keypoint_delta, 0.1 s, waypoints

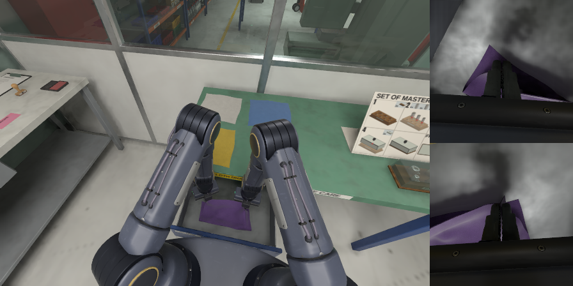R 143 855 327, 0 100 1, 96 1 -27, 2. L -42 844 353, 0 100 0, 93 0 36, 2. Base. Head 10 50. Camera 1587, 0 77 64, 100 0 0

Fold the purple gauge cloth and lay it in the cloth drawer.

R490456463504499499495499500 L488461463495501497505501498 B500500500 E499501
